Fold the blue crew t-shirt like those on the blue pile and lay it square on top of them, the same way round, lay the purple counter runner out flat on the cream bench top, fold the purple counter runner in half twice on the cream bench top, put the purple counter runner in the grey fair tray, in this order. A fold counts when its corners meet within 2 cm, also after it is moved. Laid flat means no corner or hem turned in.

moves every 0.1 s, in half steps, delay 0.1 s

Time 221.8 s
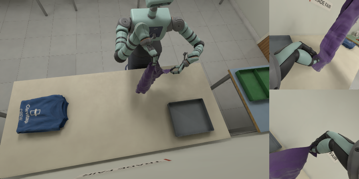C566 R541664364519587454534450420000t513535605i517542605m503538604e489702406 L594736400415551513509489599000t513466604i518454605m504461605e672739475

R486510498502506504500 L510486492496496494500
R482514498502508506500 L514484488494494492500
R480518496502510508500 L516482486492492490500
R478522494504512508500 L518478486492492490500
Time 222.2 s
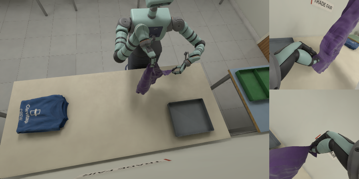C566 R538668363513588455532453418000t513535605i517542605m503538604e487703406 L597733397417555508504492600000t513466604i518454605m504461605e673736474

R478524494504512508500 L520476484492492490500
R478524494504512510500 L520476482492492490500
R478524494504514510500e494514502 L520476482490492488500
R478524494504514510500e496516502 L520476484490492488500
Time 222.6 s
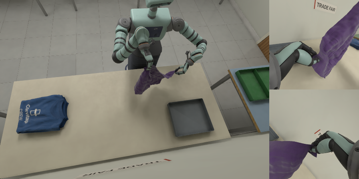C566 R534674361503590457528458414000t513535605i517543605m503538604e485705406 L602729392422562500498498600000t513466604i518454605m504461605e674731473

R480526496502512510500 L520476484492492490500
R480526496502512510500 L518474484492492490500
R480526496504514510500 L516474484490492488500e500490488
R482526496504514508500e484502502 L516476484490490488500e498492486
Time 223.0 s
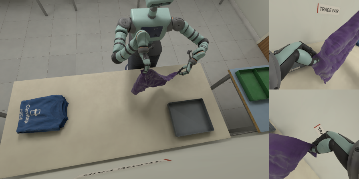C566 R529680359492591459522461411000t513535605i517543605m503538604e483708407 L607725388427568491492505600000t513466604i518454605m504461604e675728471

R484526498504512508500e470492504 L516474484492490490500
R486526500504512510500e468486504 L514474484492492490500
R486528500504512510500e472486504 L512474484490492488500
R488530500504508508500e470488506 L512474486492494486500
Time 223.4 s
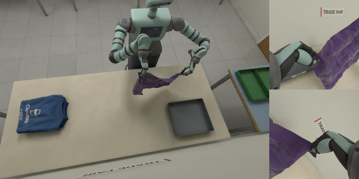C566 R526686358483591462517465408000t513535605i517543605m503538604e478706407 L611720384433572483487512598000t513466604i518454605m504461604e675725469

R490528502504504506500e472492506 L510472484494496484500
R490530502504502506500e484502504 L510472484496496484500
R490532502504502506500 L508472486496496482500
R492530504504502506500 L508470486494496482500
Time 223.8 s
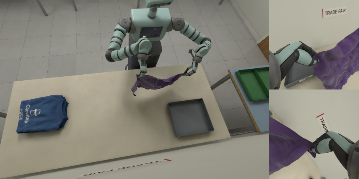C566 R524694358475590466515468406000t513535605i517543605m503538604e472705408 L614715380444579477485518597000t513466604i518454605m504461604e675719464

R494530506504502506500 L508470486494496482500
R494528506504502506500 L506472486496498484500
R494526504504502506500 L504474488496498486500
R496522504504502506500 L504478492496498488500
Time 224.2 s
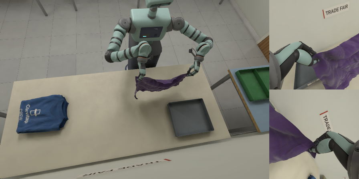C566 R523701359471590468514471405000t513535605i517543605m503538604e471707409 L616710376454585473485523596000t513466604i518454605m504461604e674714461

R496516506 L504482494498498490500
R498512506502500502500 L502486494498498492500
R498508504502500502500 L500488496498498494500
hold
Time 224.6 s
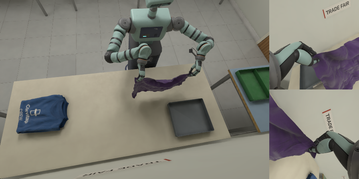C566 R522706359467590471515474405000t513535605i517543605m503538604e470709409 L618706374462588471486526596000t513466604i518454605m504461604e673711458

hold
hold
hold
hold
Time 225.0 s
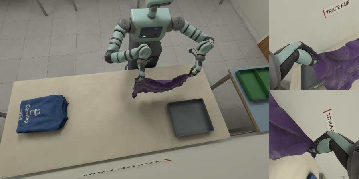C566 R522706359467590471515474404000t513535605i517543605m503538604e470709409 L618706374462588470486526595000t513466604i518454605m504461604e673711458

R500496504
hold
hold
hold
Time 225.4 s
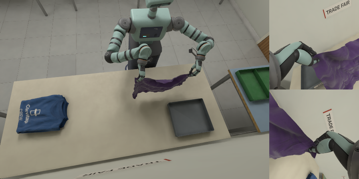C566 R522706359467590471515474404000t513535605i517543605m503538604e470709409 L618706374462588470486526595000t513466604i518454605m504461604e673711458

hold
hold
hold
hold
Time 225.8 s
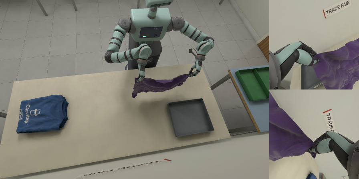C566 R522706359467590471515474404000t513535605i517543605m503538604e470709409 L618706374462588470486526595000t513466604i518454605m504461604e673711458

hold
hold
hold
hold
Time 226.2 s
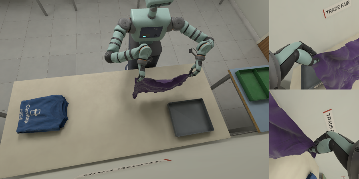C566 R522706359467590471515474404000t513535605i517543605m503538604e470709409 L618706374462588470486526595000t513466604i518454605m504461604e673711458

hold
hold
hold
hold
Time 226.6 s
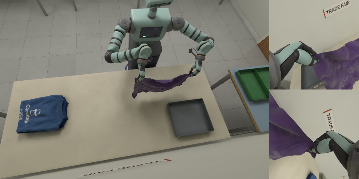C566 R522706359467590471515474404000t513535605i517543605m503538604e470709409 L618706374462588470486526595000t513466604i518454605m504461604e673711458

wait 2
B500499500
B501492501
B502479501
B504465502
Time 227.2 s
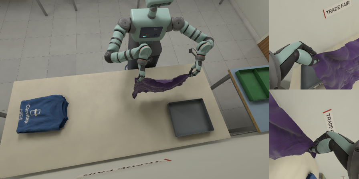C566 R520705358466589471515474405000t513535605i517543605m503538604e466709408 L616706373462587470485526595000t513466604i518454605m504461604e669711457

B505454503
B505446503
R492500500500500500500 B506441503
B506441504
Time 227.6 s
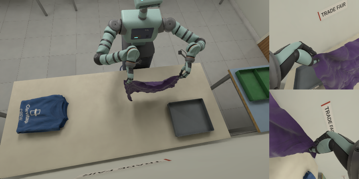C566 R496706352467590471516474405000t513535605i517543605m503538604e445709402 L592706368463588470485526595000t513466604i518454605m504461604e647711453

B506445504
B505453503
B504463502
R508494506 B502476501
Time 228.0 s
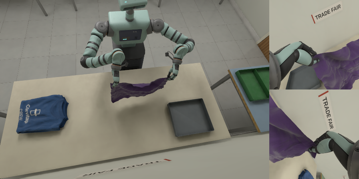C566 R477706346468590470517474405000t513535605i517543605m503538604e426709396 L572706363463588470484526595000t513466604i518454605m504461604e627711449

B501489500
hold
hold
hold
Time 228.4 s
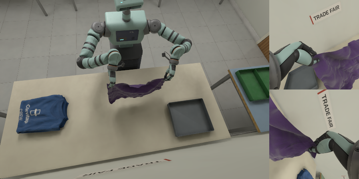C566 R476706346467590470517474405000t513535605i517543605m503538604e423709395 L571706363463588470484526595000t513466604i518454605m504461604e625711449

hold
hold
hold
hold
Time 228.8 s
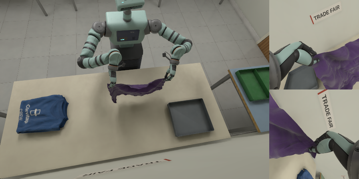C566 R475706346467590470517474405000t513535605i517543605m503538604e423709396 L570706363463588470484526595000t513466604i518454605m504461604e625711449

hold
hold
hold
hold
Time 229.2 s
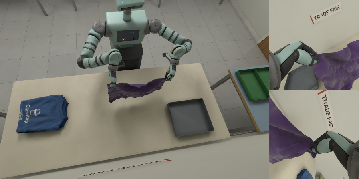C566 R476706346467590470517474405000t513535605i517543605m503538604e423709395 L571706363463588470484526595000t513466604i518454605m504461604e625711449

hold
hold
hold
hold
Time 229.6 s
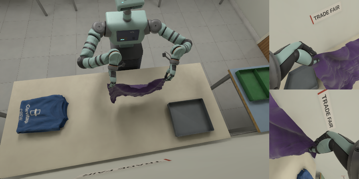C566 R475706346467590470517474405000t513535605i517543605m503538604e423709395 L571706363463588470484526595000t513466604i518454605m504461604e625711449

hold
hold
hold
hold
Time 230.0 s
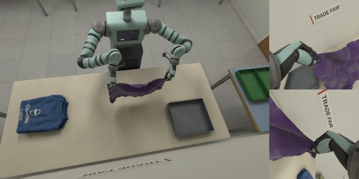C566 R475706346467590470517474405000t513535605i517543605m503538604e423709396 L571706363463588470484526595000t513466604i518454605m504461604e625711449

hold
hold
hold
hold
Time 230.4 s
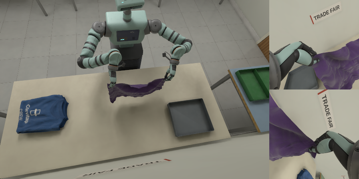C566 R475706346467590470517474405000t513535605i517543605m503538604e423709396 L571706363463588470484526595000t513466604i518454605m504461604e625711449

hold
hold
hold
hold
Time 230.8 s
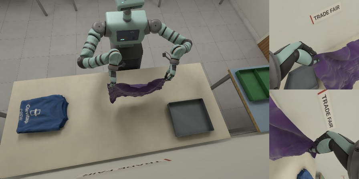C566 R475706346467590470517474405000t513535605i517543605m503538604e423709396 L571706363463588470484526595000t513466604i518454605m504461604e625711449

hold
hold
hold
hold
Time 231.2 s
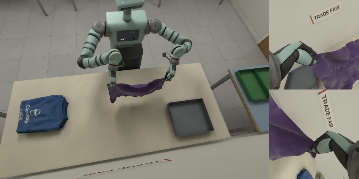C566 R475706346467590470517474405000t513535605i517543605m503538604e423709395 L571706363463588470484526595000t513466604i518454605m504461604e625711449

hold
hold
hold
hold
R498498498 L500498496
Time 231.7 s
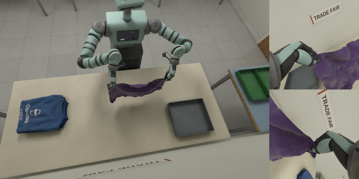C566 R475706346467590470517474405000t513535605i517543605m503538604e423709396 L571706363463588470484526595000t513466604i518454605m504461604e625711449

R498500490 L500500490
R500502484498500500500 L502502482498500498500
R500502478 L502502476
R500504472498500500500 L504504470
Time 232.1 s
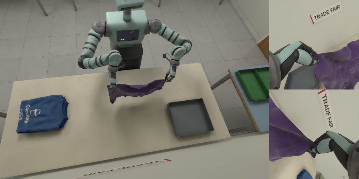C566 R476706344467590470517474405000t513535605i517543605m503538604e424710395 L571707360464588469484527595000t513466604i518454605m504461604e624711447

R500506466496500500500 L506506464498500498500
R500508460 L506506460496500498500
R500508456496502498500 L506506456496500498500
R500508454 L508508452496500498500
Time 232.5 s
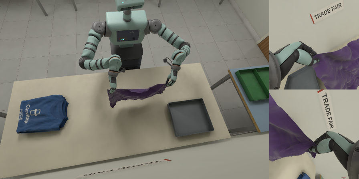C566 R476709334467589468516472405000t513535605i517543605m503538604e426711395 L573709351464588468485528595000t513466604i518454605m504461604e619714441

R500508454496500500500 L508508452496500498500
R502508454494500500500 L508508452496500498500
R502506454 L508508452496498498500
R500508454496500498500 L508506452496498498500
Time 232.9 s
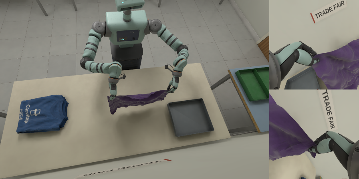C566 R477711324467588467515470406000t513535605i517543605m503538604e428710394 L575711341465588467485530594000t513466604i518454605m504461604e615715437

R500508454494500498500 L508506454496500498500
R502506458 L508506458496500498500
R502506464496500500500 L506506462496500498500
R500504472 L504504468496498498500
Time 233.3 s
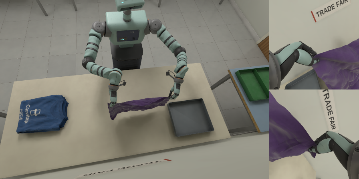C566 R477714313467588465515468407000t513535605i517543605m503538604e433708393 L578714328466587465486532594000t513466604i518454605m504461604e608715430

R498502478 L504502476496498498500
R498500484498500500500 L502500484
R500500488 L500498488
R500498496498500498500 L500498496
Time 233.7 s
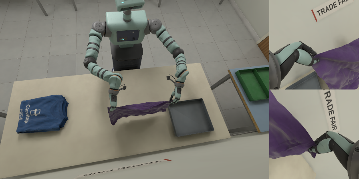C566 R478715307467587463515467407000t513535605i517543605m503538604e436707393 L579715323467587463486534593000t513466604i518454605m504461604e605714427

hold
hold
hold
hold
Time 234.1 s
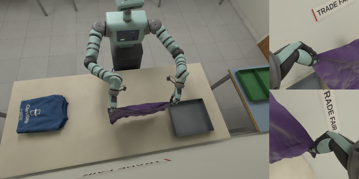C566 R478715307468587463514466407000t513535605i517543605m503538604e436707393 L579715322468587463485534593000t513466604i518454605m504461604e605714427

hold
hold
hold
hold
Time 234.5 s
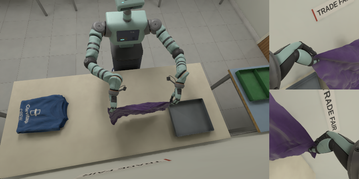C566 R478715307468587463514466407000t513535605i517543605m503538604e436707393 L579715322468587463485534593000t513466604i518454605m504461604e605714427

hold
hold
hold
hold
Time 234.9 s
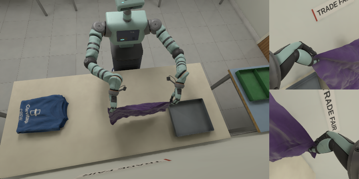C566 R478715307468587463514466407000t513535605i517543605m503538604e436707393 L579715322468587463485534593000t513466604i518454605m504461604e605714427

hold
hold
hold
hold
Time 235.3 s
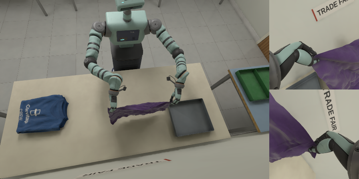C566 R478715307468587463514466407000t513535605i517543605m503538604e436707393 L579715322468587463485534593000t513466604i518454605m504461604e605714427

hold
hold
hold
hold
